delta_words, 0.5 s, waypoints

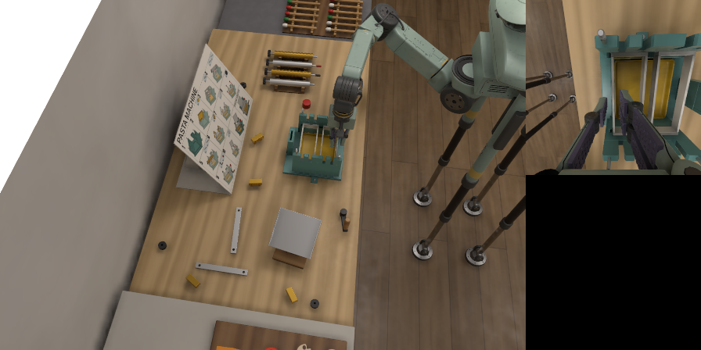R 223 1292 945, 1 100 -1, -98 1 18, 19. Base. Camera 1387, -2 85 53, 100 2 0

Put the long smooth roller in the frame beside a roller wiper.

R left 27 up 59 away 78 cw 19 open 18
